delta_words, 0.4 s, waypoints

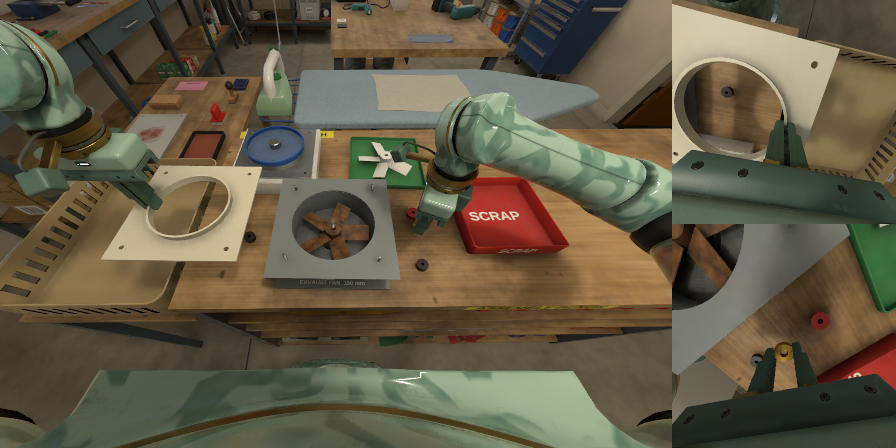R 175 380 252, 0 100 -1, 42 1 91, 24. L -324 304 247, 0 100 0, -100 0 2, 3. Base. Camera 447, 0 84 55, 100 0 0

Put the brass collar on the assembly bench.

R right 11 down 53 near 1 tipaway 0 close 24 L up 1 tipaway 0 close 3 B500500500
